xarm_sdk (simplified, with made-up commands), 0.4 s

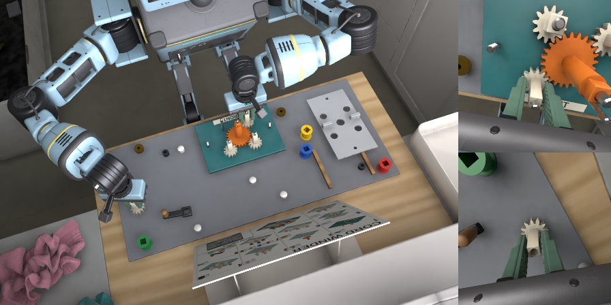R 558 -350 46, 1 0 -100, -34 -94 0, 19. L 405 35 56, 0 0 -100, -1 -100 0, 24. Base. Camera 1017 -133 1062, -45 7 -89, 30 95 -8
right.set_servo_cartesian([557.8, -350.4, 45.9, -179.9, -0.3, -20.1])
right.set_gripper_position(148)
left.set_servo_cartesian([405.3, 34.5, 56.1, 179.9, 0.1, -0.6])
left.set_gripper_position(182)
base.move(0.0, 0.0, 0.0)

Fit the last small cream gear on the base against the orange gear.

right.set_servo_cartesian([557.7, -349.4, 47.6, -179.8, -0.4, -20.0])
right.set_gripper_position(0)
left.set_servo_cartesian([405.4, 34.4, 58.7, 179.8, 0.1, -0.6])
